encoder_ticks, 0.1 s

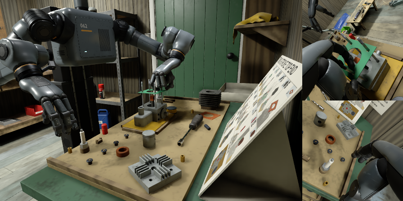R joints -37 38 19 144 39 -69 13, 367 -393 118, 0 0 -100, 100 0 0, 96, tips 17 -13 122, 29 106 123, 6 107 125, -18 107 121. L joints 48 38 -45 104 92 -82 -51, 483 2 135, 0 0 -100, 41 91 0, 13, tips 17 -26 108, 26 -65 109, 6 -45 63, -14 -43 56. Torso joints 671. Base. Camera 848 -650 301, -53 81 -26, 84 54 -5
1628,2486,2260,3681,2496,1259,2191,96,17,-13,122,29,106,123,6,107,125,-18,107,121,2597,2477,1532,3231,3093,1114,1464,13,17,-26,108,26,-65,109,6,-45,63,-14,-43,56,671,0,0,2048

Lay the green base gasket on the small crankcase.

1628,2486,2260,3681,2496,1259,2191,96,17,-13,122,29,106,124,6,107,125,-18,107,121,2593,2476,1529,3228,3088,1118,1460,0,19,-31,106,26,-59,106,6,-45,63,-13,-43,56,671,0,0,2048
